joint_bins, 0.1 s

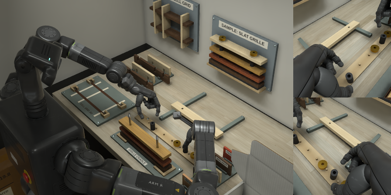R joints 68 50 -72 100 81 -48 29, 500 -116 922, -18 38 -91, 90 43 0, 30, tips 15 15 124, 15 78 126, 7 43 74, -10 40 66, -22 39 60. L joints 103 47 -121 104 89 -23 41, 486 104 921, -18 -39 -91, -91 41 0, 30, tips 15 -15 124, 15 -78 126, 6 -44 74, -10 -40 66, -21 -39 59. Torso joints 299. Base. Camera -300 -1000 2040, 46 65 -61, 79 -61 -6

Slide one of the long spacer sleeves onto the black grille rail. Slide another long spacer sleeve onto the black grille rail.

125 125 127 126 124 131 129 61 128 129 128 128 127 128 128 128 128 128 128 128 128 128 128 124 125 127 126 122 131 133 62 128 127 128 128 130 128 128 128 128 128 128 128 128 128 128 128 128 128 128
